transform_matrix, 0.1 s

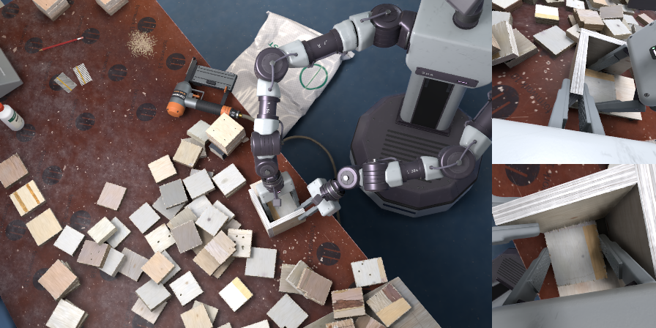R 601 -375 30, 31 29 -91, 69 -73 0, 85. L 618 -322 69, 56 -59 -57, -73 -69 0, 15. Camera 1135 -99 1912, -32 -22 -92, -33 94 -11
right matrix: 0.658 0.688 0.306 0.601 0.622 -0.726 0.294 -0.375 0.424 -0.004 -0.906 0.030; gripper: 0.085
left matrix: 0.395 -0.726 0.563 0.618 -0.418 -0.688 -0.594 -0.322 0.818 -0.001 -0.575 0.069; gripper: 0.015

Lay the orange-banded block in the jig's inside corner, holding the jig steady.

right matrix: 0.659 0.688 0.305 0.601 0.621 -0.726 0.295 -0.375 0.424 -0.004 -0.905 0.029; gripper: 0.096
left matrix: 0.394 -0.727 0.563 0.618 -0.417 -0.687 -0.595 -0.322 0.820 0.000 -0.573 0.069; gripper: 0.000
